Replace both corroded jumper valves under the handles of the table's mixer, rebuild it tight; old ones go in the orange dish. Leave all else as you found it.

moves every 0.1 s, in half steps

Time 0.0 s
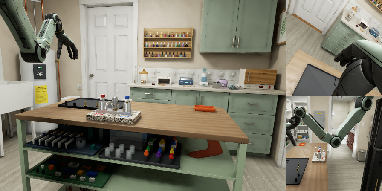C510 R359494589500600500535500593115t519487648i527625649m505626650r484626645e357492494

hold
Rm500498500
Ri497500500m500477498r500488501
Ri495500500m501448482r500451492
Ri493500499m502436455r502430465
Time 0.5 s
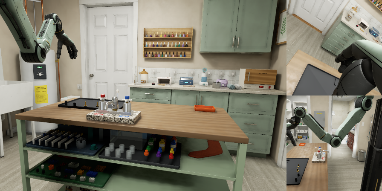C510 R359494589500600500535500593098t519487648i523624649m506585640r483591643e357492494

Rm502454450r503441438
Rm502480465r504473445
Rm501496486
Rm500498492r500500491
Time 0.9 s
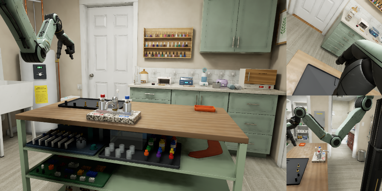C510 R359494589500600500535500593081t520487647i520621650m508553595r487549581e357492494

Ri500501500m500500494
R508502490t500503501i500497500
R523508477500502500500t500507501i500494500
R544514460500504500500t500510501i500491500
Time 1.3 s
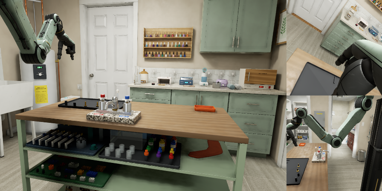C510 R362495586500600500536500593073t520492649i520616650m508553590r487548580e358494492

R559516446501506502500t500511500i500490500
R567520437501508502500t500510500i500490500
R571522432500508500500t500510500i500490500
R573524431499506498500t500511500i500489500
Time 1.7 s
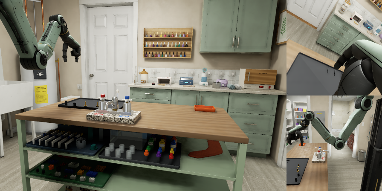C510 R377500572500600501541499591053t520505649i520603650m508553590r487548580e364501482

R573524431497506499500t500511500i500489500
R575524430497508499500t500511500i500489500
R575522430499508498500t500510500i500489500
R575522430500508500500t500510500i500495500
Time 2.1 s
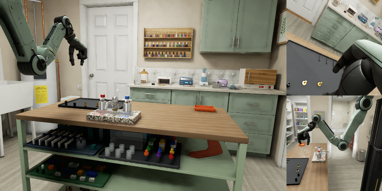C510 R391504558500600501545499589035t520517649i520590650m508553590r487548580e370507469

R573524431498508501500t500509500i500495500
R573524431497508499500t500508499i501489498m500500499r500500499
R573524431499508498500t500499500i500499500m500499500r499500500
R573524431499508498500t500499500i499501500m500500501r499500500
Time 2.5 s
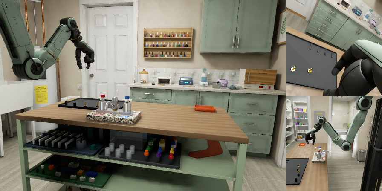C510 R410510541500600500551500586024t520525648i521583650m508552589r486548579e373511456

R573522431499508498500t500505500i499497500m500500501r500500499
R573522431499508498500t501518496i502483496m500500497r501500497
R573524431500508500500t500501500i500501500m500500499r501500500
R570522433500508500500m500500501
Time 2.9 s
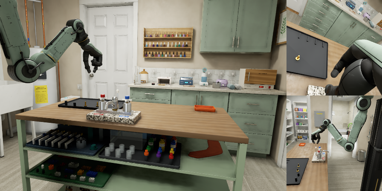C510 R426515526499600501556500583013t520533647i521578649m508552588r487548578e374513446

R567520437499506498500i498511502
R557518447499506498500m500500501
R542514461
R523508477497502499500
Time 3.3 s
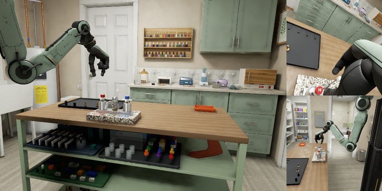C510 R437519515499600501559500581023t519527649i520585650m508552590r487548579e374514441

R508504490
hold
hold
R500500500500504500500
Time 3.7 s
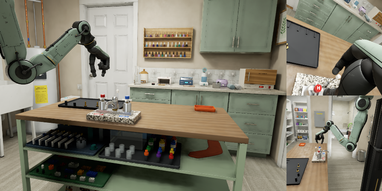C510 R437519515500600500559500581023t520527649i520585650m508552590r487548579e374514441

R501504502502516499500
R501510502502528499500
R501514502500534500500
R501516502499536498500
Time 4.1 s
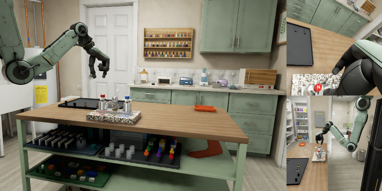C510 R438521515500600500575500566023t520527649i520585650m508552590r487548579e372514440

R501514502499534498500
R501514502500534500500
R503514501500536500500
R501514502500536500500
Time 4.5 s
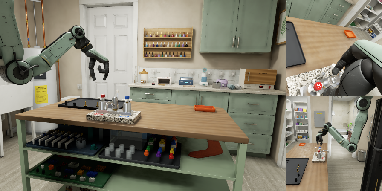C510 R438524515500600500590500543023t520527649i520585650m508552590r487548579e370514440

R501514502500534500500
R501514502500534500500
R501514502500534500500
R503514501500534500500
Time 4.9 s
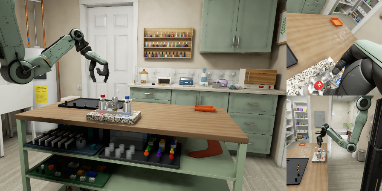C510 R438527516500600501598499521023t520527649i520585650m508552590r487548579e370514442

R503514501498534501500
R501514502498534501500
R501514502500536500500
R501514502500536500500
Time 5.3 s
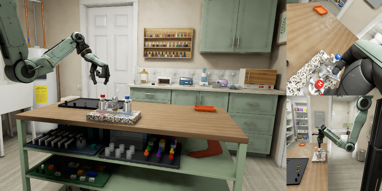C510 R439531516500600501600500491023t520527649i520585650m508552590r487548579e371514446

R503514501498534501500
R503512501498532501500
R501508502500520500500
hold
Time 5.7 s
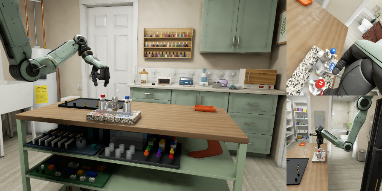C510 R439533516500600500596500473023t520527649i520585650m508552590r487548579e373512451

hold
hold
R510518501500510500500t500503500i500498500
R517540506498520501500t501507499i501494499m500500499
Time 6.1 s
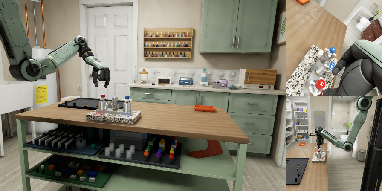C510 R440536516500600500595500468021t520528649i520584650m508552590r487548579e373512451

R513554506498526501500t500502500i500499500m500500499
R505560501500528500500t500503500i500498500
R500548500500522500500t500510498i501491498m500500498r500500498
R499530498500514500500t500501500i500498500m500500501r499500500
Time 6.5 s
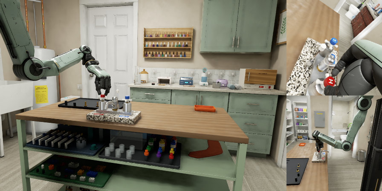C510 R441547517500600500587500451010t520536648i521577649m508552588r487549578e374512454

R500514500t499496501i499503501r500500501
R500506500
Rr500500501
Rt500499500
Rt500503500i500497500
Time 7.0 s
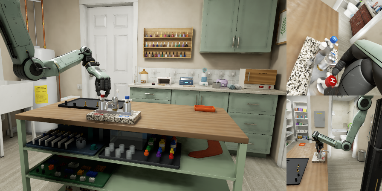C510 R441548517500600500587500450019t519530649i520583650m508552590r486548580e375511454

Rt501507500i501494500
Rt500506500i501494500
Rt500505500i501494500
Rt500505500i501494500
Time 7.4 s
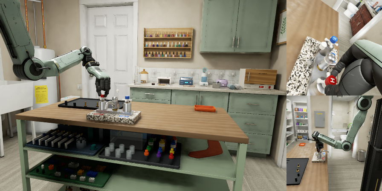C510 R441548517500600500587500450010t519535649i521577651m508552590r486548580e375511454

Rt501506498i501493498
Rt502518494i503482494m500500497r500500497
Rt503530489i505471488m500499496r500500496
Rt503533487i505468486
R500498500502494499500t504533487i505467486m500500496r500500496
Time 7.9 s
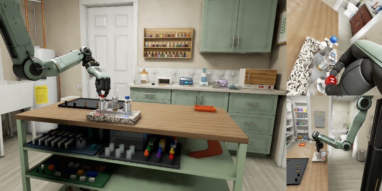C510 R441548517500600500587500450006t519538648i524575650m508551586r486548576e375511454

R501498502502484499500m500500496
R501498502500472500500m500500496r500500497
R500498500500460500500t506533487m500500496r500501497
R499498498500446500500
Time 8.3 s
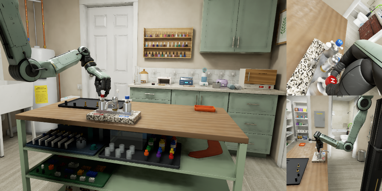C510 R442548517500600500595500469006t519538648i521575650m508552581r486549572e372513449

R500498500500434500500i506468486m500500496r500501497
R500498500502428499500
R500498500502428499500m500501497r500501497
R500498500502432499500
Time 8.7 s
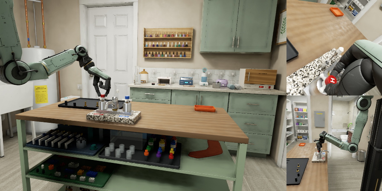C510 R442548517500600499598500520006t519538648i521575650m508552577r486550569e367515438

R498498501502436499500
R498498501502436499500t505533487m500501499r500501499
R500498500503438501500
R500498500501440502500
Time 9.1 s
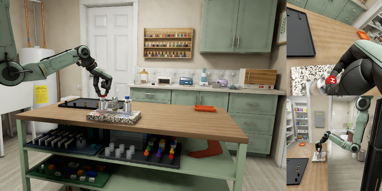C510 R442548517500600500577500564007t519538648i521575650m508554576r486551567e365515433

R498498501500440500500
R498498501500436500500
R498498501500436500500
R498498501500434500500
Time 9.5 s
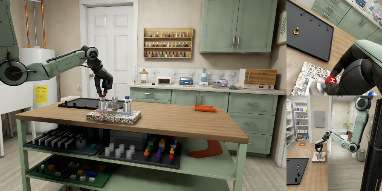C510 R442548517500600500539500592007t519538648i521575650m508554576r486551567e370515436

R498498501500430500500
R498498501500424500500
R498498501501418502500
R499498498499416503500
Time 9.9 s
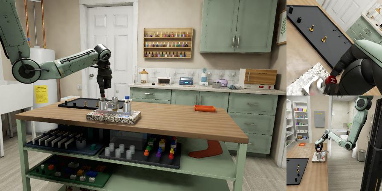C510 R442548517501600500483500599007t519538648i521575650m508554576r486551567e382513442

R499498498498414501500
R498498501500414500500
R497498499500442500500
R499498498498478501500
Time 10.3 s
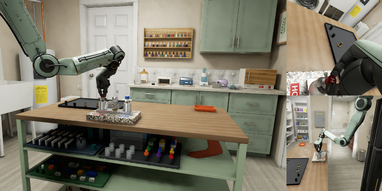C510 R442548517500600501434500575007t520538648i521575650m508554576r486551567e395507451

R497498499498496501500
hold
R499498498500500500500
hold
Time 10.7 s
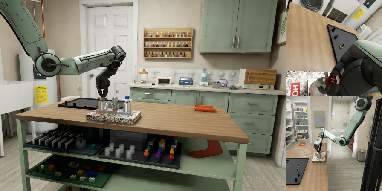C510 R442548517500600500430500572007t519538648i521575650m508554576r486551567e396507452

hold
hold
Rt506531488i505469487
R499498498500502500500t503515495i502484495
R499498498500504500500t500499500i499500500
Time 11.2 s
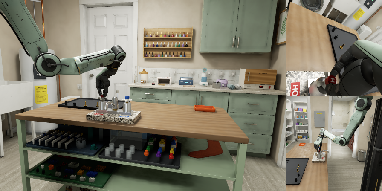C510 R442548517500600500431500572007t519538648i523575650m508554576r486551567e396507452

R497498499499508498500i499500500
R499498498499512498500i500501500
R499500498500518500500t501500500
R500500500500526500500t501499500i500501500
